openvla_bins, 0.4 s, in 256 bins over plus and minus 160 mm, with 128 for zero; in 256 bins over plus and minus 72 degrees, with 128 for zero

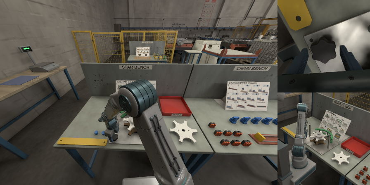R -182 324 687, 0 83 56, 30 -53 79, 63. Base. Camera 688, 0 -83 -56

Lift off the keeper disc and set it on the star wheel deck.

135 77 98 128 148 141 134 128 128 128
